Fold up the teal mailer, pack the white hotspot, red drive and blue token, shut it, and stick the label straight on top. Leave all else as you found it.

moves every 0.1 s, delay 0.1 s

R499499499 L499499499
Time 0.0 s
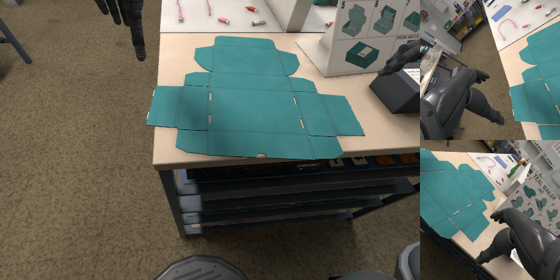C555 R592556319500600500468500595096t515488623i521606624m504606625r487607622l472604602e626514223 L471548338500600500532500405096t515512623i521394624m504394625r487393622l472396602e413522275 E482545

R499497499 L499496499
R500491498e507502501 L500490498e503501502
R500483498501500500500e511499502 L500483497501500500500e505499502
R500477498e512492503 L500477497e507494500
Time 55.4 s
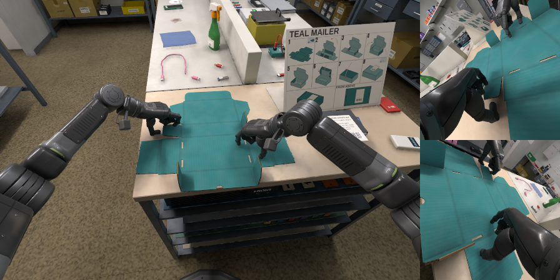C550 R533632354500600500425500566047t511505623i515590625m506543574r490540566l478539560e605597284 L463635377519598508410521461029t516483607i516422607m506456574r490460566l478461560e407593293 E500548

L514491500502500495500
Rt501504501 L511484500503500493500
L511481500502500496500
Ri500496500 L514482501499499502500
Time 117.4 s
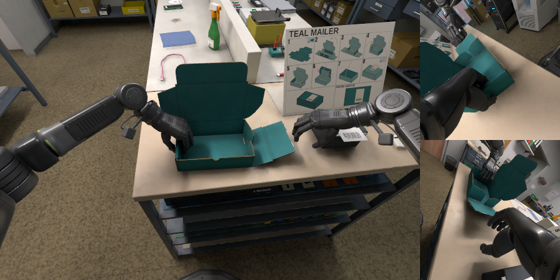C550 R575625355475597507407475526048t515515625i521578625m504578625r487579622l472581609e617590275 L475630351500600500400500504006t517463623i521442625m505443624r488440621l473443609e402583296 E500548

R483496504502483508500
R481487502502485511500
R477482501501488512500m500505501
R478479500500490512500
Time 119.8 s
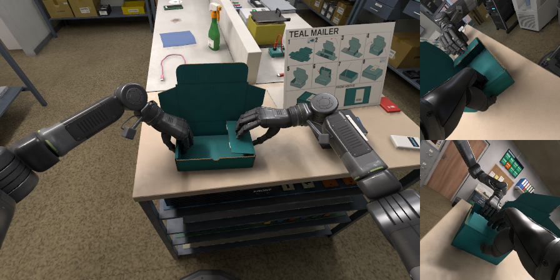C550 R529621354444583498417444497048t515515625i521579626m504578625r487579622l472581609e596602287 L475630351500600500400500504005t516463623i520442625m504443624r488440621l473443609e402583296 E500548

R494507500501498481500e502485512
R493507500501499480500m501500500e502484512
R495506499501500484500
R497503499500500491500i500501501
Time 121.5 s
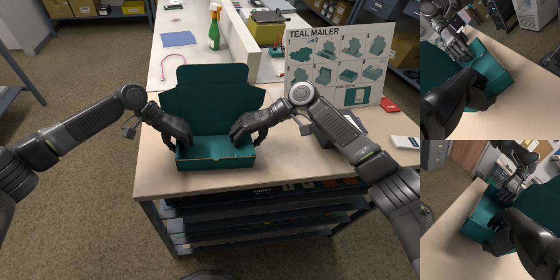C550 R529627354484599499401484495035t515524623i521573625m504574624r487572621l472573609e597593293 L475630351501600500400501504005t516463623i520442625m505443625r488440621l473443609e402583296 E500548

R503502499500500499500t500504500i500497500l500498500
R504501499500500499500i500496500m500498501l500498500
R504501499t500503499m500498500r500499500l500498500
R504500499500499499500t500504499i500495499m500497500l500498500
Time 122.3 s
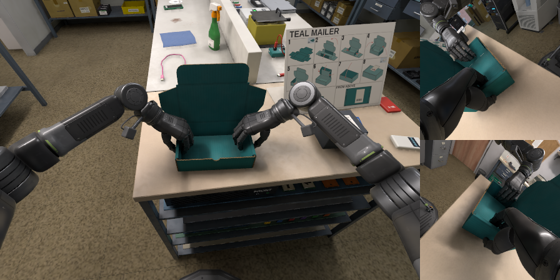C550 R531629354486599499401486494023t516532623i521570625m504570625r487570622l472568609e597593293 L476630351501600500400501504005t516462623i520442625m505443625r488440621l473443609e402583296 E500548

R500499499t501507498i500491498m500495499l501498500 L500499499500500500500
Rt501507498i500490498r500498499
Rt501509498
Rt501511497i500490498m500495499r500498500l500499500
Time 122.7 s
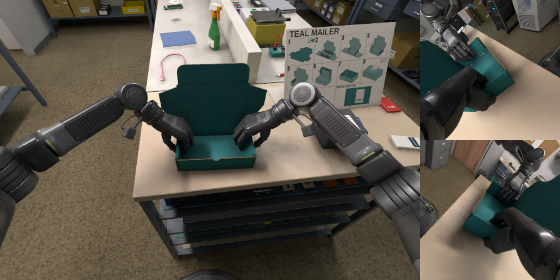C550 R531629354486599499401486494020t516533623i521568625m504569625r487569621l473566609e597593292 L476630351501600500400501504006t516462623i520442625m505442625r488440621l473443609e402583296 E500548

Rt501512496i500489497
Rt501513496m500495499l500498500
Rt501515495i499488497m500494499r500498500 L500500499t500490497i500509497m500503499
R501500499t501516495r500497499 L500501498t501481492i500514494m500505497r500502500
R502500500t501517494i499487497m500494498 L500503496500501501500t502476490i500517493m500507497r500502499
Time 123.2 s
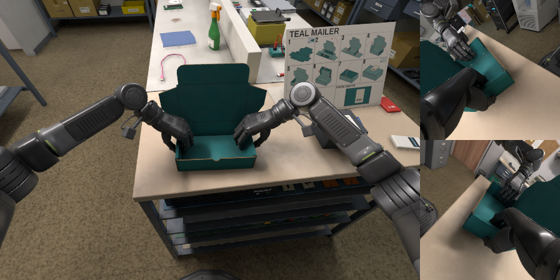C550 R531629354486599499401486493018t516534623i521567625m504567625r487567622l473564609e597593292 L476630351501600500400501504005t516462623i521442625m505443625r488440621l473443609e402583296 E500548

Rt501519493i500486496m500493498 Lt502476489r500502499
R502500500 Li499517493r500502499
Rt502521492i500484495m501492497 Li498518493r500501500
Lt502477490
Rt502523491i499483495l500498500
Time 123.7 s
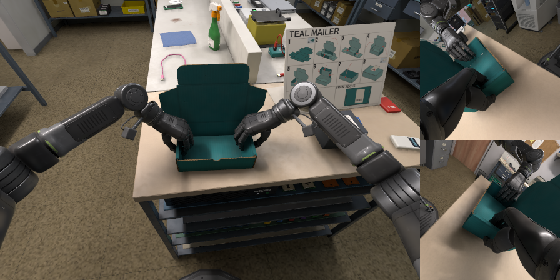C550 R532629354486599499401486493018t516534623i521567625m504567625r487567621l473564609e597593292 L476630350500600500400500505004t516461623i520442625m504443625r488443620l473443609e402583296 E500548

hold
hold
R502499500500500502500
R502498500500500505500
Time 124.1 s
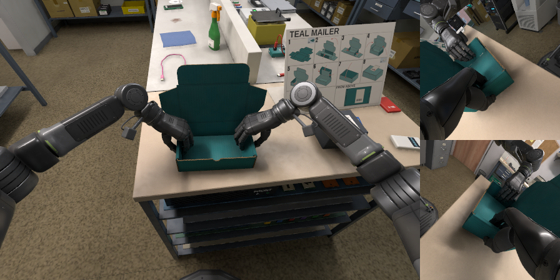C550 R532629354486599499401485493017t516535623i521567626m505567625r487567621l472564610e597593292 L476630350500600500400500505004t515461623i519442625m504443625r488443620l473443609e402583296 E500548

R502498500500500507500
R502497500500501507500
R502497500500501505500
R501497499m500492497r501497499l501496499
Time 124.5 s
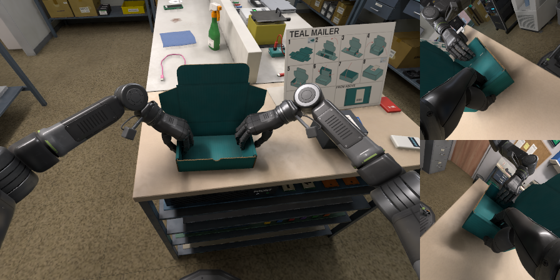C550 R532628354477597498403477493015t516536623i521566626m505566625r487567621l472565610e598595291 L476630350500600500400500505004t515461623i519442625m504443625r488443620l473443609e402583296 E500548

hold
hold
hold
hold
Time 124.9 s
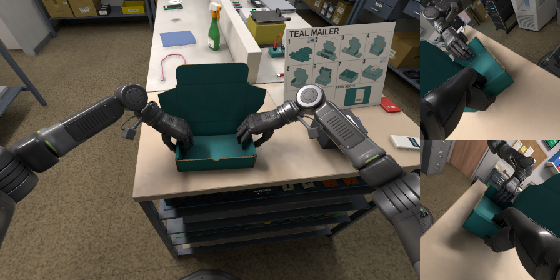C550 R532628354477597498403476493012t516537622i521563625m504564624r488565621l473564609e598595291 L475630350500600500400500505004t515461623i519442625m504443625r488443620l473443609e402583296 E500548

hold
R498498499
R497498498
hold
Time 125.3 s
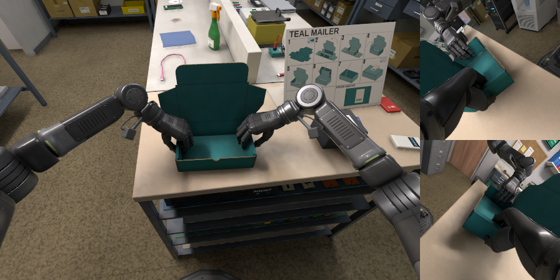C550 R532628354477597498403477493012t516537622i521563625m504564624r488565621l473564609e598595291 L475630350500600500400500505004t515461623i519442625m504443625r488443620l473443609e402583296 E500548

R498498499500500501500t502521491i500488496m500496499
hold
hold
R499498499500500505500
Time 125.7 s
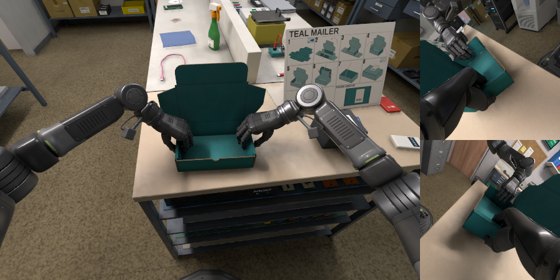C550 R532628354476597498403476493011t516537622i521562625m504563625r488565620l473563609e598595291 L475630350500600500400500505004t515461623i519442625m504443625r488443620l473443609e402583296 E500548

R501498498499500510500
R502498498499500513500
R501498498499501512500t501519492
R500498499500501508500
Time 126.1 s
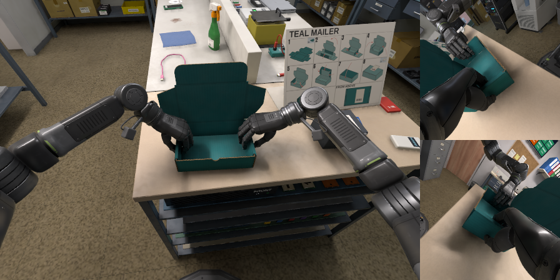C550 R532627354464593497407464493009t516538622i521562625m504563625r488565620l473565609e598598288 L475630350500600500400500505004t515461623i519443625m504443625r488443620l473443609e402583296 E500548

Rl501495499
Ri499489496
hold
Rl501495499
R499498500500501502500
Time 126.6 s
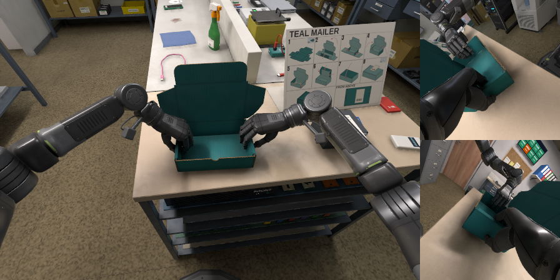C550 R532627354461592497408461493008t516538622i521561625m504562624r488564620l473566609e598598288 L475630350500600500400500505004t515461623i519443625m504443625r488443620l473443609e402583296 E500548

Rm500498499r500499500
hold
R499499499500497501500
R498500499500490501500
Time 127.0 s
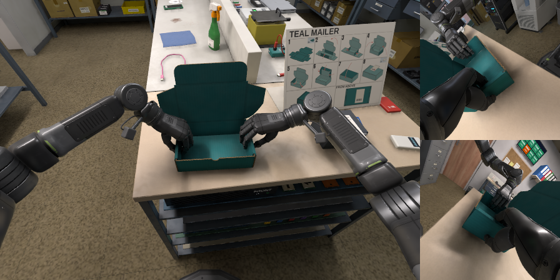C550 R532627354461592497408460493008t516538622i521561625m504562624r488564620l473566609e597598289 L475630350500600500400500505004t515461623i519443625m504443625r488443620l473443609e402583296 E500548

R497499499500488501500t501517493l501496499
R497499499
R498499498500497501500r499499500
R498499498
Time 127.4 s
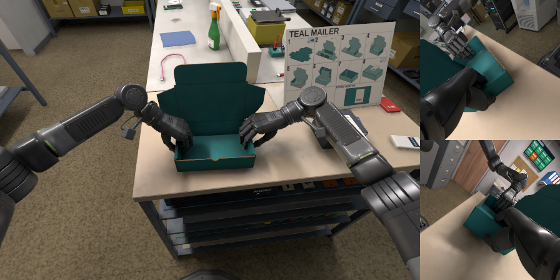C550 R532627354461592492410460482007t517539622i521561625m504561624r488563620l474562608e594596292 L475630350500600500400500505004t515462623i519443625m504443624r488443620l473443609e402583296 E500548

hold
R498499499500500501500
R498499498
hold
hold
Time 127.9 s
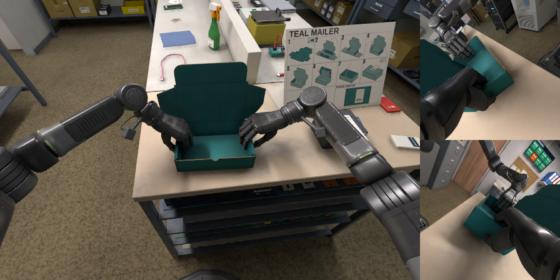C550 R532627354461592492410460482007t517539621i521562625m504561624r487563620l474562608e594596292 L475630350500600500400500505004t515462623i519443625m504443624r488443620l473443609e402583296 E500548

R497501498501500494500t499514494i500490496r500499500
R495504498503500487500t498510496i500492497m500501500
R495505498504500483500t497507498i500493498r500500501l499502501
R495506498503500482500t497505499i499495499
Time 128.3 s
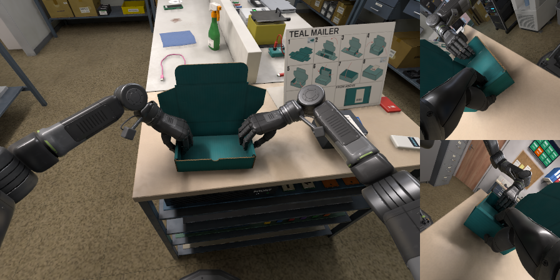C550 R532629354472596495406471481008t517538622i521561624m504561624r487562620l474561608e594595293 L475630350500600500400500505004t515462623i519443625m504443624r488443620l473443609e402583296 E500548

R495506498503501482500t497504499i500497499
R495508498503501483500t497503499r500499500
R497509499502500489500i500498499m500501500l500499500
R498508499501500495500t498503499i500499500
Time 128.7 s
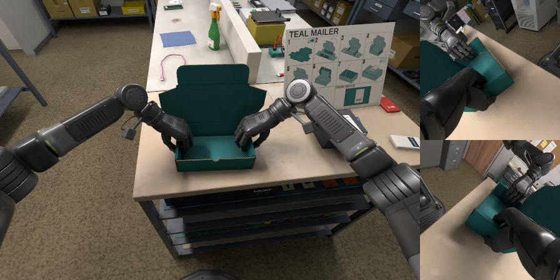C550 R532630354494600499402494482009t516537622i521560624m504562624r487562621l473563609e594592296 L475630351500600500400500505004t515462623i519443625m504443625r488443620l473443609e402583296 E500548

Rt498504499
R500505499500500499500
hold
R499503499500499501500t499511497i500495499m500498500r500499500l500499500
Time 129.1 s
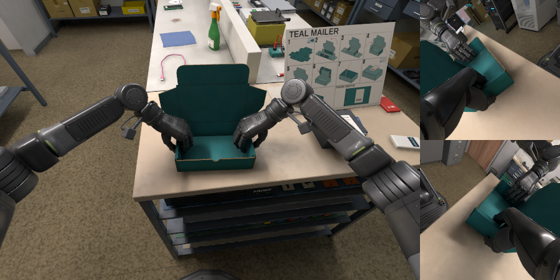C550 R532631354496600500402496482010t516537622i521561624m504563624r487561621l473562609e594592296 L475630351500600500400500505004t515462623i519443625m504443625r488443620l473443609e402583296 E500548

R500502498499499504500t500520492i499490496m500496498r501497499
R500501498498500506500e503501497
R500501499498500507500t501522491i499488496m500495499l500499500
R499500499499500507500t501520492r500499500l500499500
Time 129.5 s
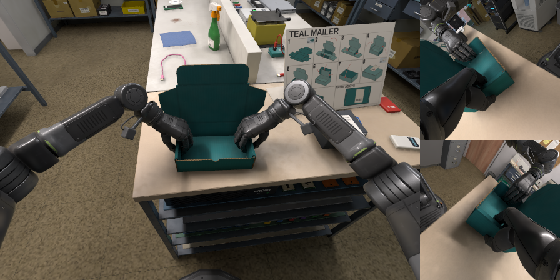C550 R532631354489599498402489482006t515539622i520560624m504560623r488559620l473561609e595592295 L475630350500600500400500505004t515462623i519443625m504443624r488443620l473443609e402583296 E500548

R498499499499500508500
R498498498499500506500t501519492i500488496m500497499l500499500
Rr500499500l500499500
R497499498500499501500
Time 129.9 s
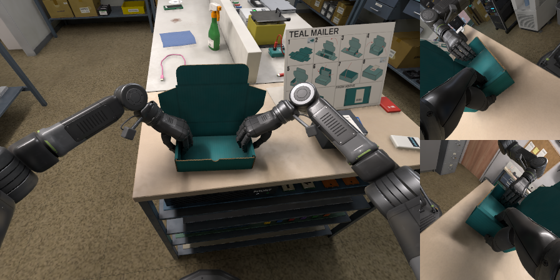C550 R532630354482598497403481483004t515540622i520559625m504559624r488558620l472560609e595594294 L475630350500600500400500505004t515462623i519443625m504444624r488443620l473443609e402583296 E500548

Rl500499500
Rr500499500l500499500
Rt501516493i500489496 Lt502482493i501513494m500504498
R497499499t501513495i500491497m500498499 Lt501494498i500505498m500501499
Rt500510496i500493497m500499499 Lt500501500i500499500m500499500r500499500l500499500
Rt500509497i500494498 L501502498500500500500t500501500r500498500l500498500
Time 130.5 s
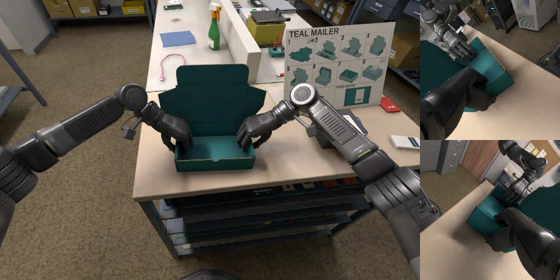C550 R532630354481598497403481482005t515539622i521559625m504559624r488558621l472559609e595594294 L475630350500600500400500505006t516463624i520443625m504443624r488443620l473442609e402583296 E500548

Rt500507498 Lt500501500i499498500m500498500r500497500l500497500
Ri500495498 Lt500501499i499497500m500497500r500497500l500497500
Rt500507498m500499500r500501500 Lt500505499i500493500m500494500r500494500l500493500
Rt500508498i499494499l500499500 Lt500512500i501489500m500488501r500490501l500491500
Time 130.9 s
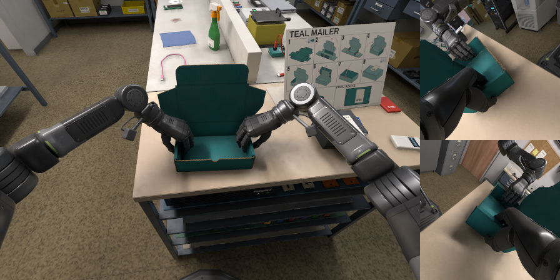C550 R532630354481598497403481482005t515539622i521560625m504559623r488558621l472559609e595594294 L475631350500600500400500505013t515467623i519439625m504440624r488439620l473438609e402583296 E500548

Rm500498500 Lt500520501i501485501m500487501r500487501l499485500
Rt500506498i500493498m500497499 Lt500518501i501487501m500486501r500488501l500486500
Rt500507498i500492497m500496499 Lt500509500i501491500r500490501l500489500
Lt500502500m500494500l500494500
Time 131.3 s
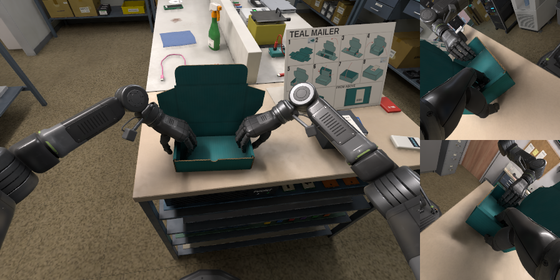C550 R531630353481598497404481482005t515540623i521560625m504559624r488559621l472558609e595594294 L476631350500600500400500505048t515486624i520423626m504424626r488424622l473422609e402583296 E500548

Lt500499500m500498500r500497500
hold
R500499499500500499500 L500496499
R500499498501500495500 L500481499500498499500
R499499497502500490500 L500464499500496497500
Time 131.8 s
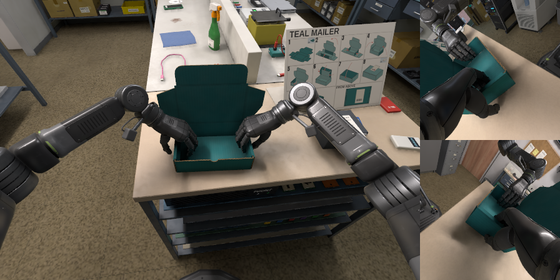C550 R532630353482598497403482482005t515540623i521560625m504559624r488559621l472558609e595593294 L476630350500600500400500505048t515485624i521422625m504422625r488421622l473419609e402582296 E500548

R498499497502501487500 L501454498501494496500
R498500497502501487500 L505455497501492496500
R499500498502500492500 L513468495502488495500
R500500499501500497500i500493498m500496498l500499500 L520483493503485495500
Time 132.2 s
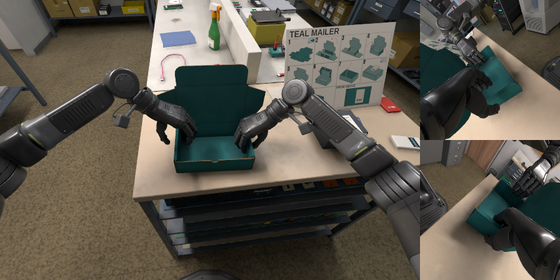C550 R532630353499600500402499483005t515539623i521560625m504558624r488559621l472558609e595591296 L477613350505600501400505495048t515485624i521422625m504422625r488421622l473419609e398578295 E500548

L525494490503482495500e494501495
L527498490503482495500
L527499491504482495500
L527499490504482495500
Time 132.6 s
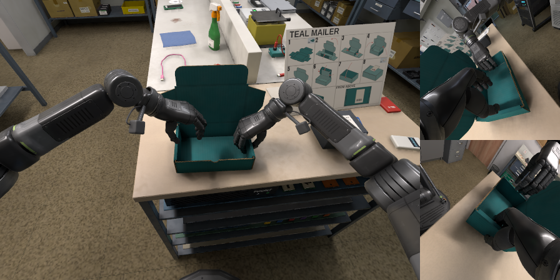C550 R531630353500600500402500483005t515539623i521560625m504558624r488559621l472557609e595591296 L487611347511599508405513471048t515485624i521422625m504422625r488421622l473419609e397579294 E500548

L527498490504482495500
L527499490504481495500
L527499490504481495500
L527499490504481494500
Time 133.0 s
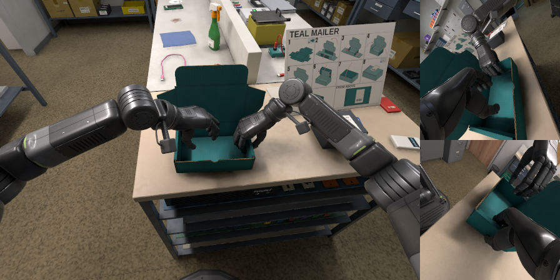C550 R531630353500600500402500483005t515539623i521560625m504558624r488559621l472557609e595591296 L498611344514598517416521449048t515485624i521422625m504422625r488421622l473419609e401584295 E500548

L527498491504482494500
L527499491504482495500
L527499491504481495500e533521506
L527499491504481495500e537521505
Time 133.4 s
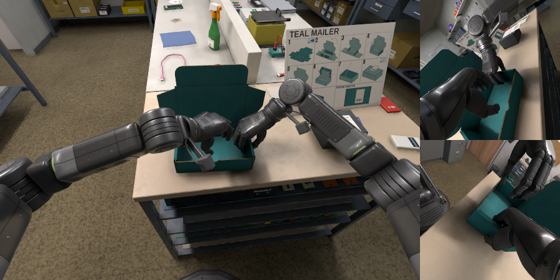C550 R531630353500600500402500483005t515539623i521560625m504558624r488559621l472557609e595591296 L509610340516595525434529431048t515485624i521422625m504422625r488421622l473419609e412593296 E500548

L527498491504482495500
L526499491504482496500
L526499491504482496500
L526500491504482495500
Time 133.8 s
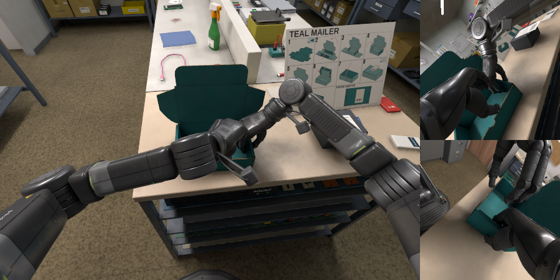C550 R531630353500600500402500483005t515539623i521560625m504558624r488559621l472557609e594591296 L520610338514593534456537418048t515485624i521422625m504422625r488421622l473419609e429601297 E500548

L521509492503486496500
L514517494502490498500
L506514497502495499500e509507495
Le502501499
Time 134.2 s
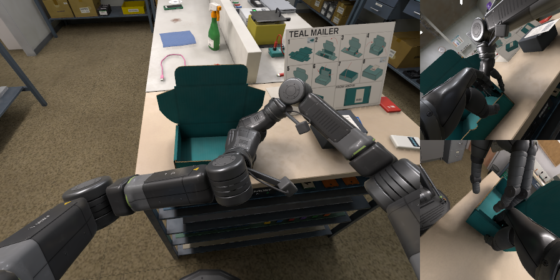C550 R531630353500600500402500483005t515539623i521559625m504558624r488559621l472557609e594591296 L527615335512591540473542413048t515485624i521422625m504422625r488421622l473419609e439607294 E500548

hold
hold
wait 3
L499499497
L498498496
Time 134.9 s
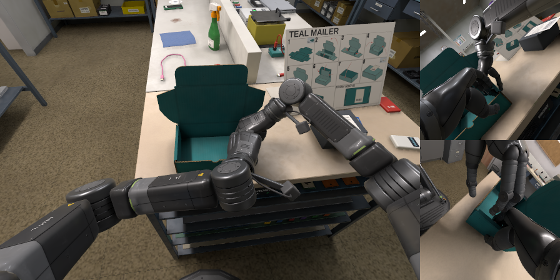C550 R531630353500600500402500483005t515539623i521559625m504558624r488559621l472557609e594591296 L528615335512590541473543414048t515485624i521422625m504422625r488421622l473419609e439607295 E500548

L498498497
hold
hold
L499507497500499500500
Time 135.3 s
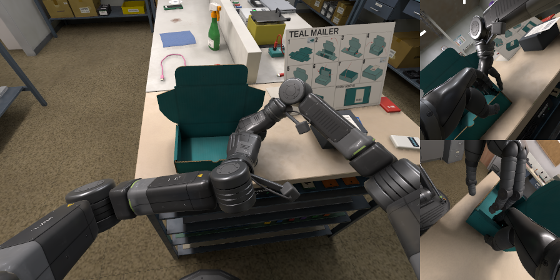C550 R531630353500600500402500483005t515539623i521559625m504558624r488559621l472557609e594591296 L527615335512590541473543414048t515485624i521422625m504422625r488421622l473419609e439607295 E500548

L498515496
L498518495
L498514496
Rt501508498i499494499m501495498l501499500 L498514497
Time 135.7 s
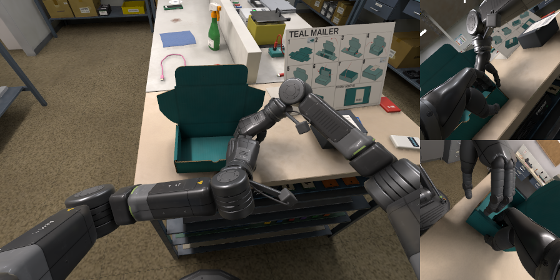C550 R532630353500600500402500483005t515539623i521559625m504558624r488559621l472557609e594591296 L527620334512590542474544414050t515485624i520419625m504422625r488421622l473419609e438609292 E500548

L498518498i501503501
Rt502509497 L497522499i501506501e496504496
L497525500i501509501e496503497
R499500500t502511497i500493498m500495498 L497523502i500513500
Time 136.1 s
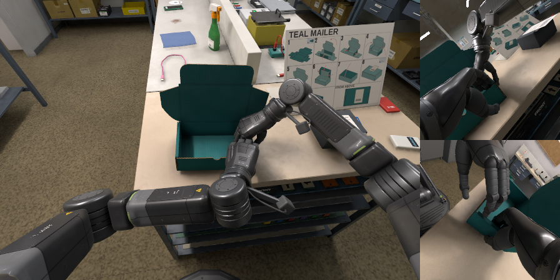C549 R532630354500600501401500483005t515538624i520559626m504557624r488559621l473556609e594591297 L527622333515588545475548416054t515485624i522410625m504422625r488421622l473419609e437611292 E500548

L496520504i499518500
L496511506i498523500
Rt503512496i500494498 L496502506493498504500i498525499
L497495506i497527499
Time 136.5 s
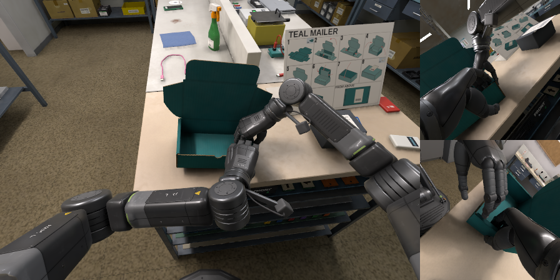C549 R532630354500600501402500483005t515538624i520559626m504557624r488559621l473556609e594591297 L527621333515588545475547416053t515485624i522413626m504422625r488421622l473419609e437610292 E500548

L499490504i498524497
L501486501i499520497
L500483500
L500486500i501493501
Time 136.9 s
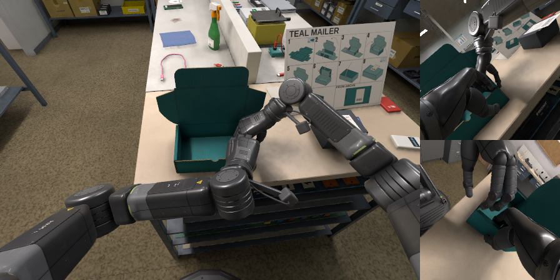C550 R531630353500600500402500482005t516539624i521560626m504558624r488559621l473556609e594591296 L527616334512590541475543413041t515485624i520437623m504422625r488421622l473419609e439608293 E500548

Li501486502
L499498499i501486502
Li500492501
hold
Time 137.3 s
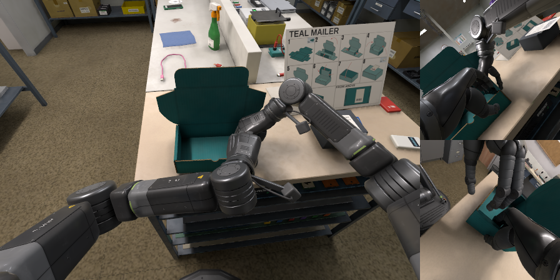C550 R531630353500600500402500482005t516539624i521560626m504558624r488559621l473556609e594591296 L527615334512591541474542413047t515485624i521423625m504422625r488421622l473419609e440608294 E500548

Rt501505499i500496499m500497499
Rt500501500i500499500m500499500
Rt500499500i500501500m500501500r500501500l500501500
Rt500498500i500502500m500502500r500502500l500502500
Rt500498500i500502500m500502500r500503500l500503500
Rt500497500i500503500m500503500r500504500l500504500
Rt500490500i500507499m500509500r500509501l499512500
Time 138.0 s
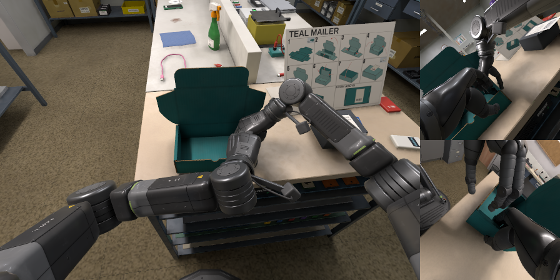C550 R531630353500600500402500482010t515537624i521562626m504561625r488561621l473558609e594591296 L527615334512591541474542413048t515485624i521422625m504422625r488421622l473419609e440608294 E500548

Rt500485500i500511499m500513500r500510501l498516500
Rt500482500i500514499m500513500r500516501l500515501
Rm500510501r500511500l501512500
Rt500492500m500506500l501507500
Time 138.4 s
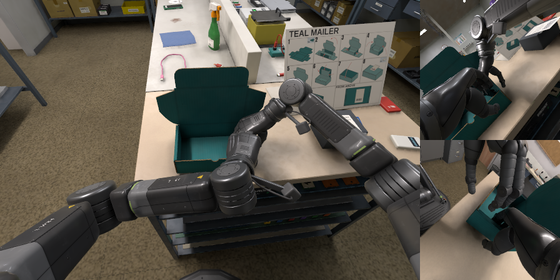C550 R531630353500600500402500482039t515521624i521575625m504574625r488575622l472575610e594591296 L527615334512591541474542413048t515485624i521422625m504422625r488421622l473419609e440608294 E500548

Rm500503500
hold
hold
R499491499 L496491499e499494505
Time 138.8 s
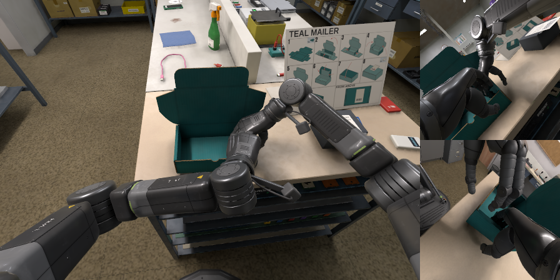C550 R531630353500600500402500482048t515515624i521578625m504578625r488579621l472580610e594591296 L527615334512591541474542413048t515485624i521422625m504422625r488421622l473419609e440608294 E500548

R498477498500502500500 L491476499
R497465498500504500500 L478470499498501501500
R497461498500504500500 L461479497496504503500
R502461497500506500500 L448489496494506503500e450491497
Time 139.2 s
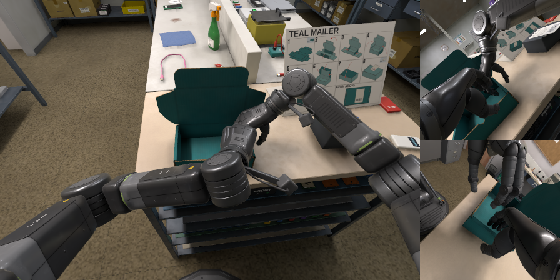C550 R531619353500600500401500486048t515515624i521578625m504578625r488579621l472580610e595587297 L519606333511592538472539413048t515485624i521422625m504422625r488421622l473419609e433604296 E500548

R509462495500510500500 L442493496494506503500e442489492
R517466494500513500500 L443493497494506503500e442486488
R524470493500516500500 L445494496494506503500e442484483
R522479494499513500500 L445495496494506503500
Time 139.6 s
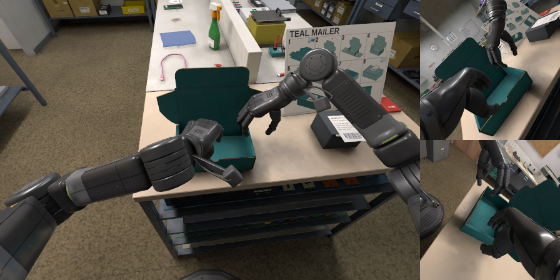C550 R537605351500600501400500503048t515515624i521578625m504578625r488579621l472580610e604582294 L496604332510595529463531412048t515485624i521422625m504422625r488421622l473419609e410599291 E500548

R512489496499507500500 L444495496494506504500
L443494497494506504500
L444494497494506503500
L444494496494507503500
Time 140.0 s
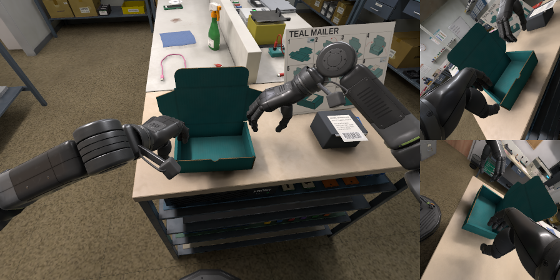C550 R540603350500600500400500510048t515515624i521578625m504578625r488579621l472580610e606581293 L473602330508598520454522414048t515485624i521422625m504422625r488421622l473419609e387589279 E500548

L445494496494507503500
L445494496494506503500
L445494496493506503500
L445495496493506503500
